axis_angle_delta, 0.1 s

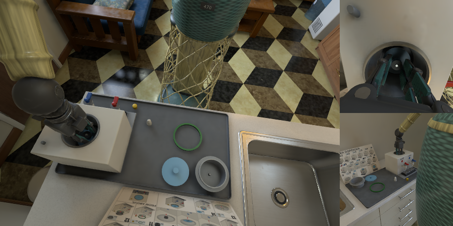R 793 -304 170, 0 0 -100, -99 11 0, 31. Base. Camera 919 -3 708, -46 -6 -88, -24 97 6

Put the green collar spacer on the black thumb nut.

position: -0.1 0.0 3.6; rotation: -0.13 0.41 0.90 0.2
base: 0.0 0.0 0.0
